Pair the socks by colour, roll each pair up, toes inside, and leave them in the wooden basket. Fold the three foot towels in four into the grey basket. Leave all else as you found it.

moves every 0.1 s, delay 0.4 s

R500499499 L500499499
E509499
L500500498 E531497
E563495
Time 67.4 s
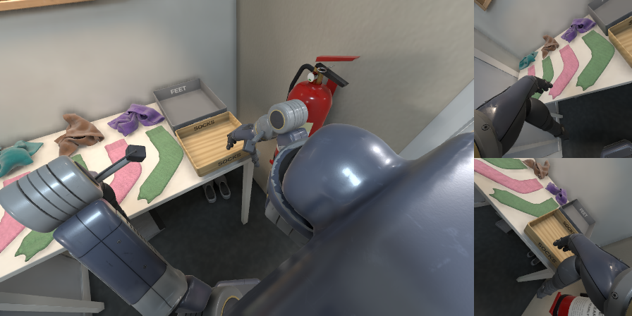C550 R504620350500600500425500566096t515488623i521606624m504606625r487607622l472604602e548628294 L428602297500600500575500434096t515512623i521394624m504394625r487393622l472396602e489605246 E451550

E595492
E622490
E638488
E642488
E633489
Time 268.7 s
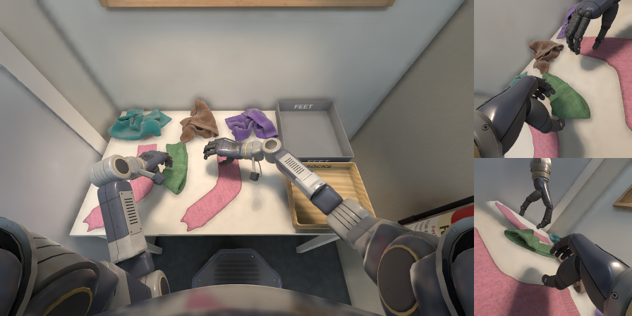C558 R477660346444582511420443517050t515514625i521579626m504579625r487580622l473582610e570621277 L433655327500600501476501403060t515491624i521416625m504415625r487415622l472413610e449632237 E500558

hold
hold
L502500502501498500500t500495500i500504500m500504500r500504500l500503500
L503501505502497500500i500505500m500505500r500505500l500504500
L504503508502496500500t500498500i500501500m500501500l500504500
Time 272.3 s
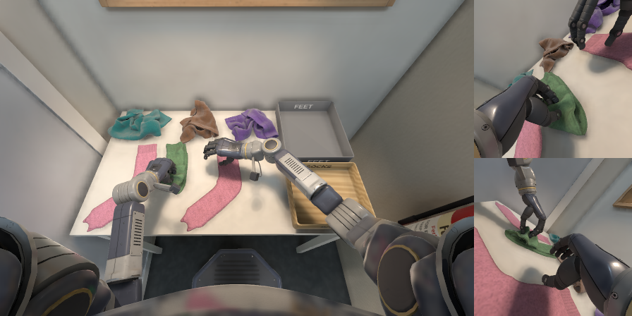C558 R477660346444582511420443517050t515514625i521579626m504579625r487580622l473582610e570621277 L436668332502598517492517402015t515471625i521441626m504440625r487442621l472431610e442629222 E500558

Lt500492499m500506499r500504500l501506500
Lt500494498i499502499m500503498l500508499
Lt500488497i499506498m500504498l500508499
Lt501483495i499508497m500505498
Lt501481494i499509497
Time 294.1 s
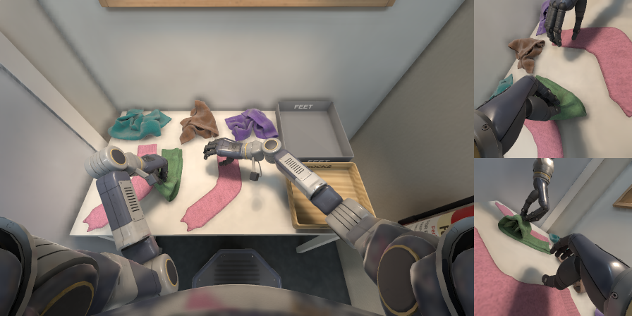C558 R477661346444582511420443517050t515514625i521579626m504579625r487580622l473582610e570621276 L431656321491598484456481412000t516463626i522448626m503448627r487453622l472451609e451632245 E500558

L497500484495505503500
L496500484495505503500
L496500486496505503500
L498500489497504502500
L499499492497503501500
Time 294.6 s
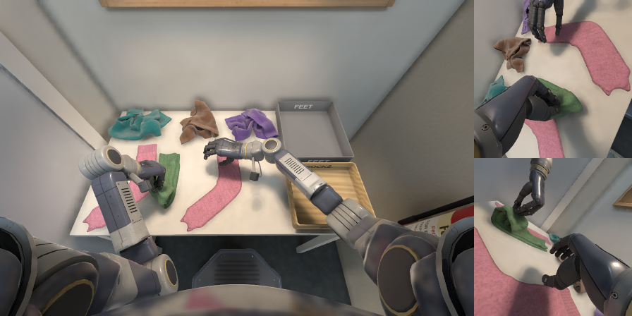C558 R477661346444582511420443517050t515514625i521579626m504579625r487580622l473582610e570621276 L429655313484596476448471419000t516463626i522448626m503448627r487453622l472451609e451632245 E500558

L499499495
hold
hold
hold
hold
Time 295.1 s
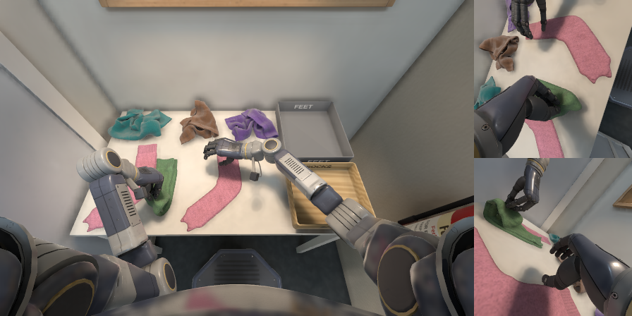C558 R477661346444582511420443517050t515514625i521579626m504579625r487580622l473582610e570621277 L427655306478593471443463426000t516463626i522448626m503448627r487453622l472451609e451632243 E500558

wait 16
L502505503502499499500
L504510506504497498500
L504512507504496498500
L504511506503497498500
L503506504502498498500
hold
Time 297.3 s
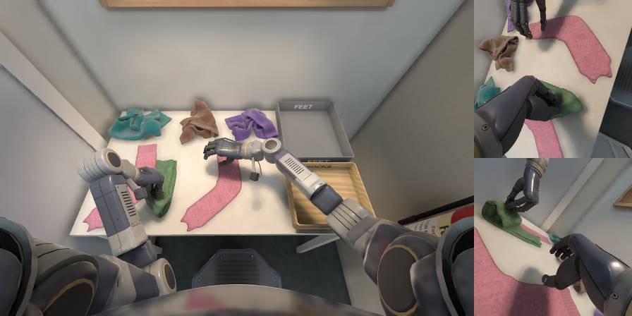C558 R477661346444582511420443517050t515514625i521579626m504579625r487580622l473582610e570621276 L428657307479594472444465425000t516463626i522448626m503448627r487453622l472451609e450632243 E500558

L500500499
hold
hold
hold
Lt500489496i499504498m501501498r500496500l499496500
Lt499500498i499494500m500494499r500489501l499490501
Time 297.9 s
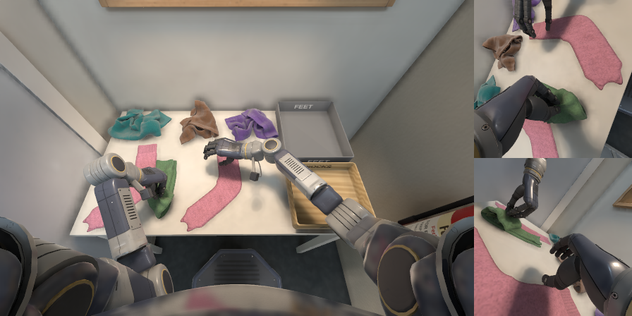C558 R477661346444582511420443517050t515514625i521579626m504579625r487580622l473582610e570621276 L429661310483595474446469422000t516463626i522448626m503448627r487453622l472451609e450632240 E500558

Lt499507499i500488501m500488500r500486501l500485500
Lt499509499i500489499m500490499r501491500
Lt500508500r500492499l501494499
Lt500503500i500498499l501496500
hold
Lr500499500
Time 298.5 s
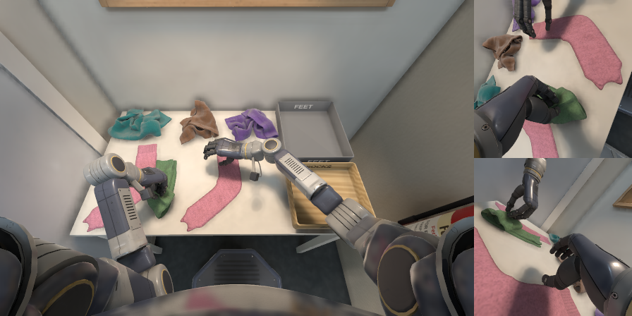C558 R477661346444582511420443517050t515514625i521579626m504579625r487580622l473582610e570621276 L429661310483595474446469422011t515466624i521439627m504439626r487441622l472439610e450632240 E500558

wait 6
L500494501502498500500t500507500i500493500m500493500r500493500l500493500
L499488504503495499500
L499483507504493498500
L499481510505491497500
L498485513505489497500
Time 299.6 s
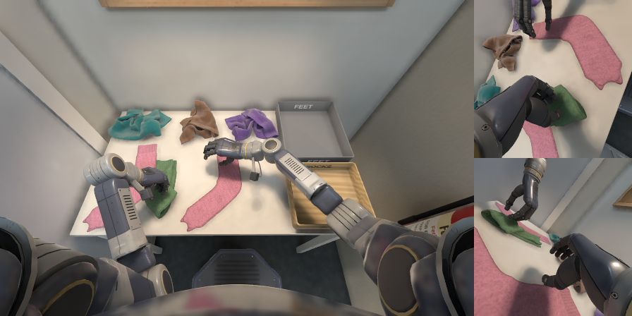C558 R477661346444582511420443517050t515514625i521579626m504579625r487580622l473582610e570621276 L429661310483595474446469422020t515471624i521436625m504435625r487435621l473433610e450632240 E500558

L497491516506488497500
L497497520506488498500
L496501523506488499500
L496503526506488499500e506499511
L496504528506487499500
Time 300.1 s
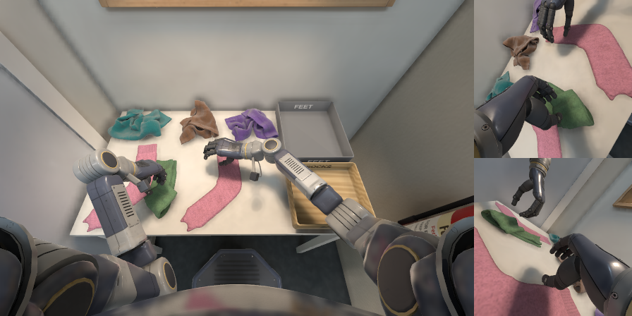C558 R477661346444582511420443517050t515514625i521579626m504579625r487580622l473582610e570621276 L429653315490597480457477413034t515477624i521429625m504428625r487428621l473427610e451632244 E500558

L496506528506487499500
L495507526506488499500
L496509523505489499500
L497511521505490499500
L498515518504492500500
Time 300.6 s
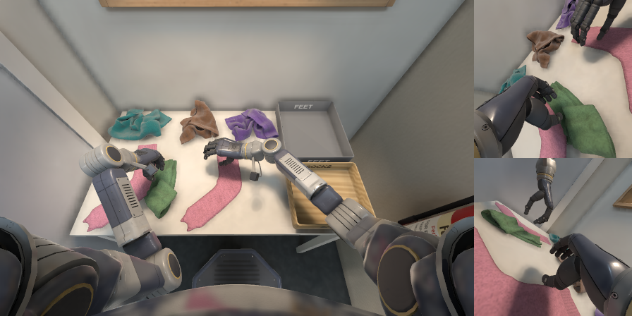C558 R477661346444582511420443517050t515514625i521579626m504579625r487580622l473582610e570621276 L427654329497599489479489403034t515478624i521429625m504428625r487428621l473427610e453631249 E500558

L500517515503494500500
L500516511503495500500
L500513507502496500500
L500507502
L500501500
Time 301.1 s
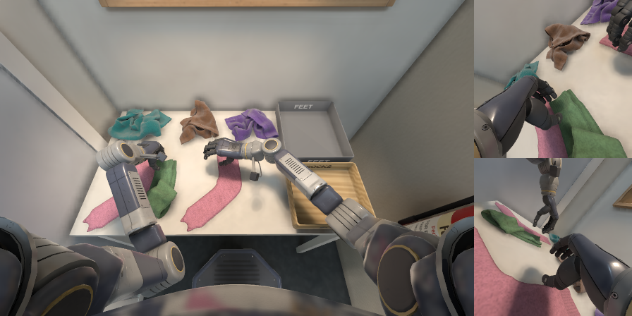C558 R477660346444582511420443517050t515514625i521579626m504579625r487580622l473582610e570621276 L424660342500600497498497400034t515478624i521429625m504428625r487428621l473427610e454631252 E500558

hold
hold
L500502499
L500505499
L500507499
L500509499501500501500
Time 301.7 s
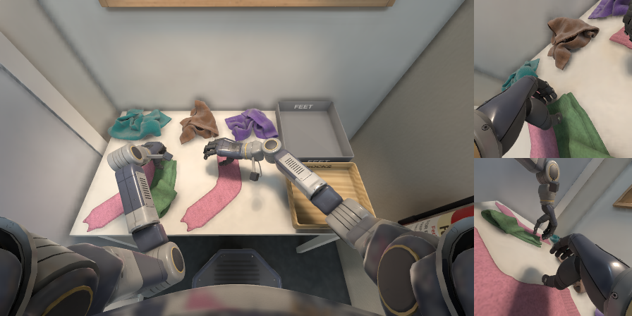C558 R477660346444582511420443517050t515514625i521579626m504579625r487580622l473582610e570621276 L424666346500600500504500400034t515478624i521429625m504428625r487428621l473427610e454631252 E500558

L501510498
L501510498
L500508499
L500506500
L500503499
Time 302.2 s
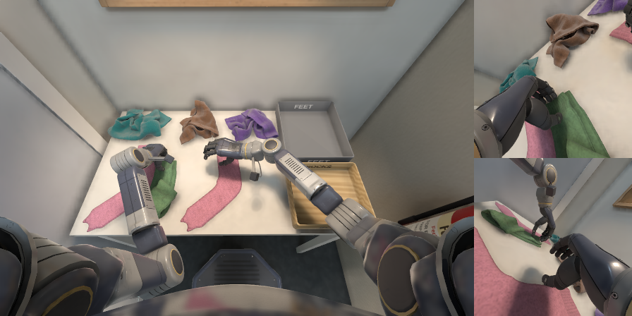C558 R477660346444582511420443517050t515514625i521579626m504579625r487580622l473582610e570621276 L424669346500600500504500400034t515478624i521429625m504428625r487428621l473427610e454631251 E500558

hold
hold
Lt500496500i500504500m500504500r500504500l500503500
L500501499t500495500i500505500r500505500l500504500
Li500505500m500504500r500505500l500504500
Lt500496500i500505500m500504500r500505500l500505500
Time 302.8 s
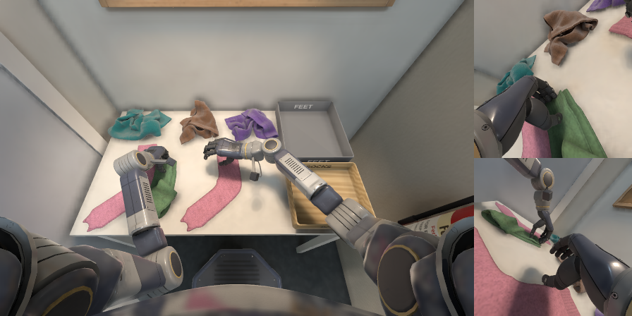C558 R477660346444582511420443517050t515514625i521579626m504579625r487580622l473582610e570621277 L424673347499600501504501400034t515478624i521429625m504428625r487428621l473427610e453631250 E500558

Lt500496500i500505500m500504500r500505500l500505500
Lt500496500i500505500m500504500r500505500l500506500
Lt500495500i500506500m500504500r500505500l500506500
Lt500495500i500506500m500504500r500505500l500506500
Lt501494500i500506500m500504501r500505500l500506500
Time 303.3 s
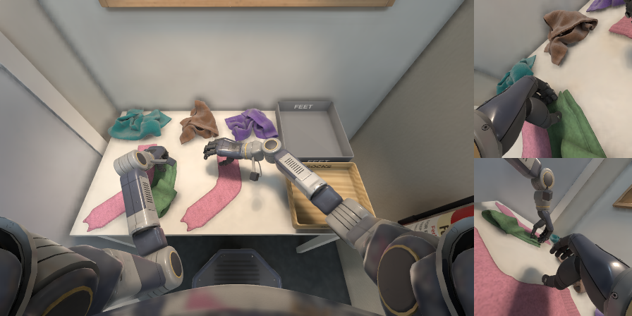C558 R477660346444582511420443517050t515514625i521579626m504579625r487580622l473582610e570621277 L424673347499600501504501400024t515474624i521435626m504434625r487435622l472433610e453631250 E500558

Lt501493500i500506500m500504501r500505500l500506500
Lt501493500i500506500m500505500r500505500l500506500
Lt500492499i500507499m500506499r500505500l500506500
Li500508498m500506499r500505500l500506499
Lt500497499i500507498m500506500r500506500
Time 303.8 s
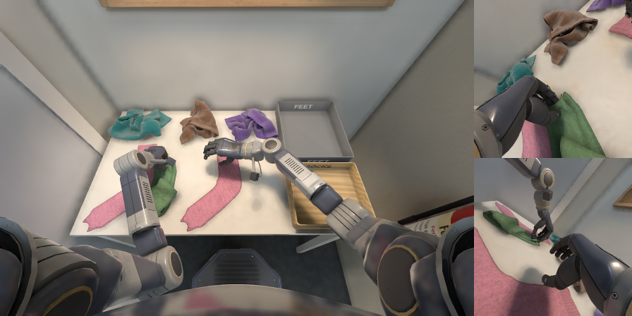C558 R477660346444582511420443517050t515514625i521579626m504579625r487580622l473582610e570621277 L424673347499600501504501400013t515469625i521443626m504440626r487443622l472442610e453631250 E500558

L500502499i499505499m500506500r500505500
Li499501500m500506500
Lt501491498i499503499m500502499
Lt502484496i499507498m501503498
Lt502477493i499510496m501505497
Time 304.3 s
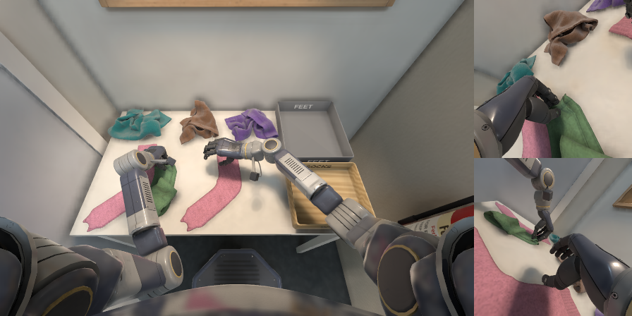C558 R477660346444582511420443517050t515514625i521579626m504579625r487580622l473582610e570621277 L424672347499600501504501400005t514468625i522449626m504447626r487451622l472451609e453631250 E500558

Lt503476492i499511496m501506497
hold
L500502499i499510496m500507497
L500502500
L500502501
hold
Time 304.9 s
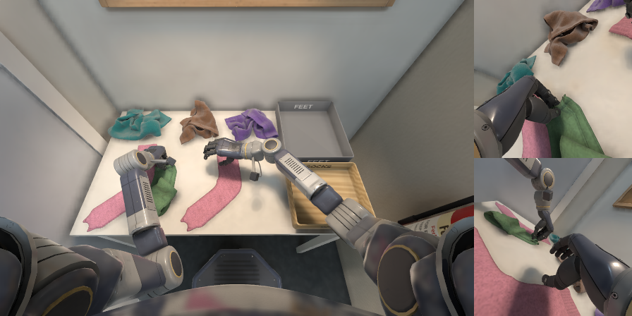C558 R477660346444582511420443517050t515514625i521579626m504579625r487580622l473582610e570621277 L424673347499600501504501400002t514467625i521451625m504449626r487453622l472451609e453631250 E500558

L500502500
L500502501
hold
L500502501
hold
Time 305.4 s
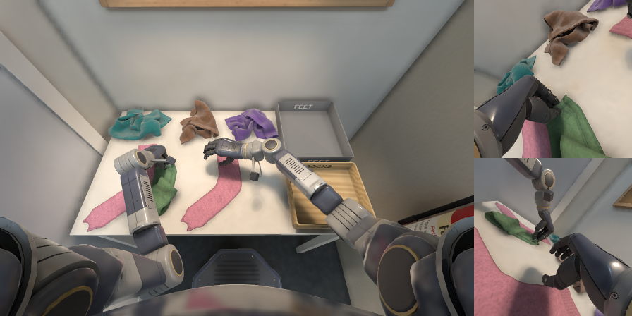C558 R477660346444582511420443517050t515514625i521579626m504579625r487580622l473582610e570621277 L424673347499600501504501400001t515466625i522450626m503449626r487453622l472451609e454631251 E500558

L500502500
L500502500
hold
L500502500
hold
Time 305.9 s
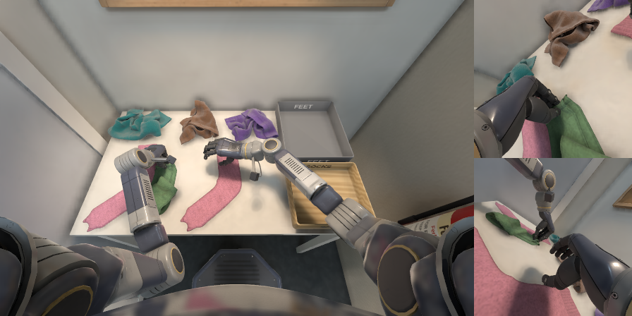C558 R477660346444582511420443517050t515514625i521579626m504579625r487580622l473582610e570621277 L424673348499600501504501400001t515466625i522450626m503449626r487453622l472451609e454631252 E500558

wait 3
L501495498501500500500
L502486496502500500500
L504477494503500500500t502477492
L505470493503500500500
L506465492504500500500i497512495
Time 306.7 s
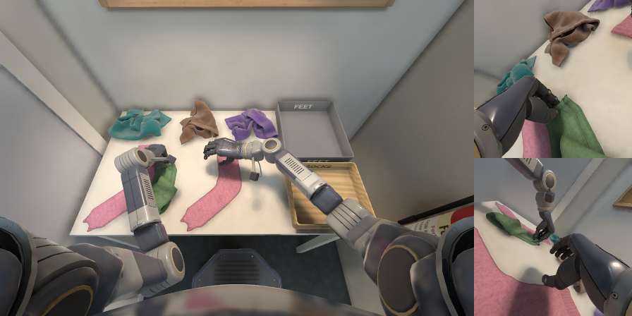C558 R477660346444582511420443517050t515514625i521579626m504579625r487580622l473582610e570621277 L424673349499600501504501400001t515466625i522450626m503449626r487453622l472451609e454631252 E500558

L506463492505500500500
L506463492506501500500
L506463491507501500500
L506463490508501500500
L505463490509501500500
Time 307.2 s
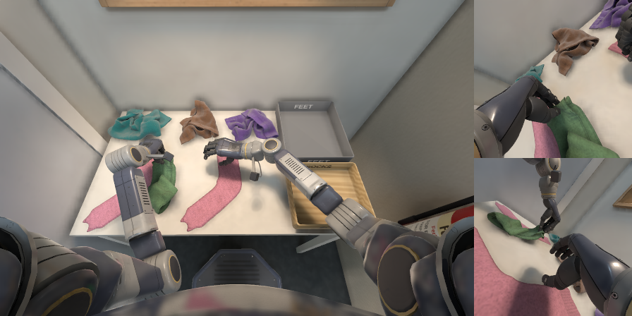C558 R477660346444582511420443517050t515514625i521579626m504579625r487580622l473582610e570621276 L427658345499600507504507400001t514465625i521449626m503449626r487453622l472451609e453631248 E500558

L505464489510501500500
L505463489510501500500
L506463490510501500500
L505464492510501500500
L505463494510501500500
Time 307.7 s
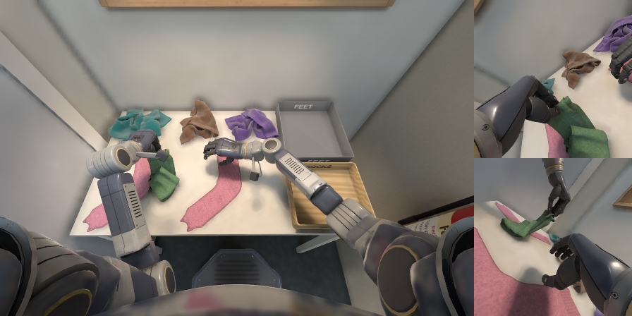C558 R477660346444582511420443517050t515514625i521579626m504579625r487580622l473582610e570621276 L430637341499597522503522403001t514465625i520449626m503449626r487453622l472451609e451632242 E500558

L505463495510501500500
L504463496511501500500
L504463497512500500500
L504463497513500500500
L504463497513500500500
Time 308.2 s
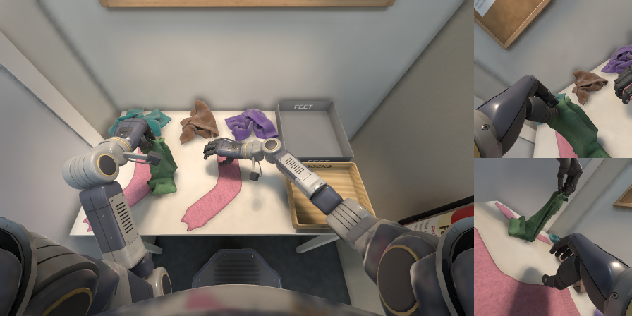C558 R477660346444582511420443517050t515514625i521579626m504579625r487580622l473582610e570621277 L432619338499592539501539408001t514465625i520449626m503448627r487453622l472451609e449632239 E500558

L504463498513500500500
L504463499513500500500
L503464500513500500500e509499516
L503464500513500500500e510498519
L503466501512500500500e509497519
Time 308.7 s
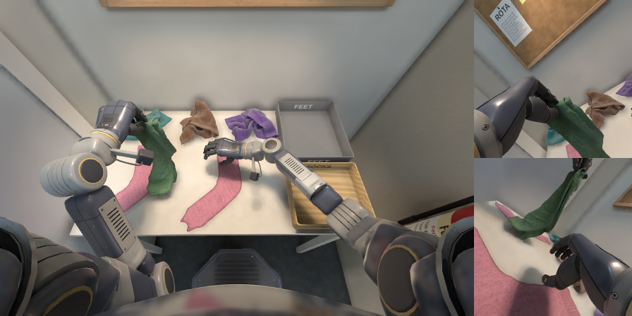C558 R477660346444582511420443517050t515514625i521579626m504579625r487580622l473582610e570621277 L435596338499580561500561420001t514464625i520448626m503448627r487453622l472451609e450632241 E500558

L502468501511500500500
L502475501509500500500
L501482500506500500500
L501490500504500500500
hold
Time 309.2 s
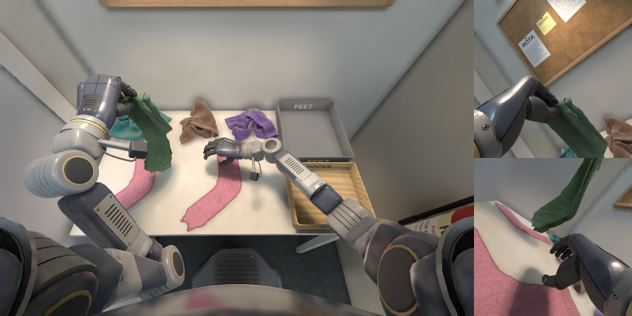C558 R477660346444582511420443517050t515514625i521579626m504579625r487580622l473582610e570621276 L436576339499563577500577437001t514464625i520448626m503448627r487453622l472451609e454631250 E500558

hold
hold
hold
L500499499
hold
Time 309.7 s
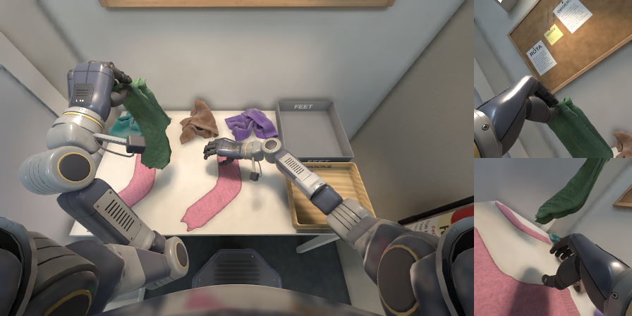C558 R477661346444582511420443517050t515514625i521579626m504579625r487580622l473582610e570621276 L437569340499557582500582443001t514464625i520448626m503448627r487453622l472451609e456630255 E500558

hold
hold
hold
hold
hold
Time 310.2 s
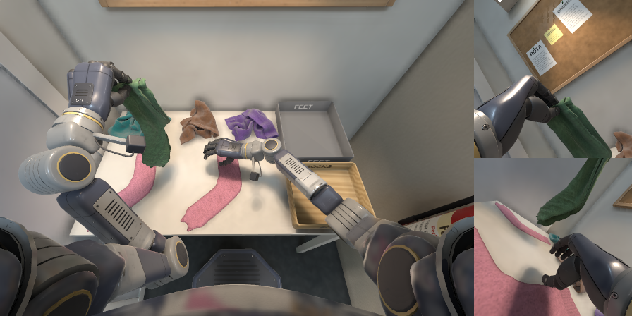C558 R477661346444582511420443517050t515514625i521579626m504579625r487580622l473582610e570621276 L437569340499557582500582443001t514464625i520448626m503448627r487453622l472451609e456630255 E500558

hold
hold
hold
hold
hold
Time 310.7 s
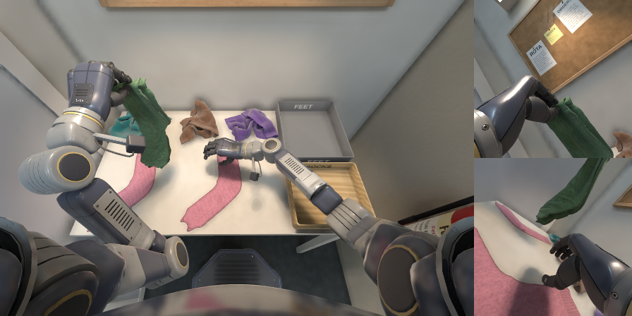C558 R477660346444582511420443517050t515514625i521579626m504579625r487580622l473582610e570621276 L437569340499557582500582443001t514464625i520448626m503448627r487453622l472451609e456630255 E500558

hold
hold
hold
B498500500
B489501500
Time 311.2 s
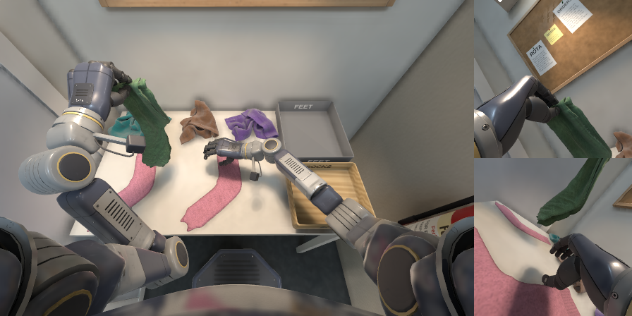C558 R477660346444582511420443517050t515514625i521579626m504579625r487580622l473582610e570621276 L437569340499557582500582443001t514464625i520448626m503448627r487453622l472451609e456630255 E500558

B475502500
B460504500
B452504500
B451504500
B459503500
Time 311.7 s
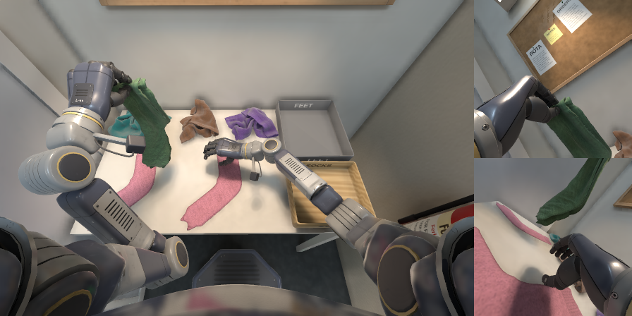C558 R476661345444582511420443517050t515514625i521579626m504579625r487580622l473582610e570621276 L437570339499557582500582443001t514464625i520448626m503448627r487453622l472451609e456630254 E500558

B472503500
B489501500
hold
hold
hold
